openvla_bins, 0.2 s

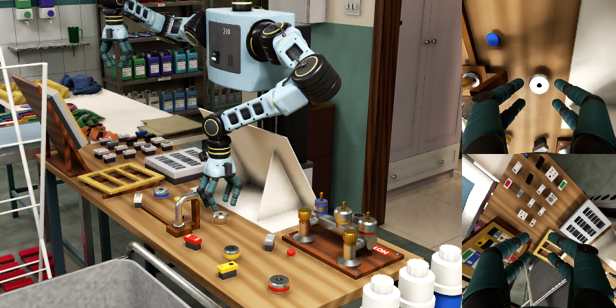R -398 -318 2072, 1 95 31, 97 7 -25, 27, tips 19 -22 131, 19 22 131, -19 22 131, -19 -22 131. L -29 132 1632, 1 95 31, 81 -19 56, 45, tips 18 31 130, 19 -31 131, -19 -30 131, -19 30 131. Base. Camera 684, -1 -95 -31

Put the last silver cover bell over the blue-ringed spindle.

128 128 128 128 128 128 62 128 128 128 128 128 128 128 128 128 128 128 128 128 137 131 128 129 130 103 128 128 128 128 128 128 128 128 128 128 128 128 128 128 128
